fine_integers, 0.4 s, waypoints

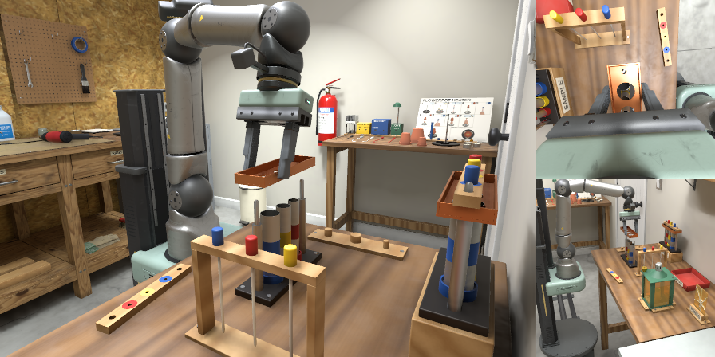R 403 -184 199, 0 -29 -96, -100 -1 1, 54. Camera 691 -622 312, -53 81 -24, 84 54 -2
40336,-18384,19921,20708,-20563,2974,5352

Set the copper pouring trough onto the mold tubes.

40991,-18815,18580,20619,-20679,3077,4347
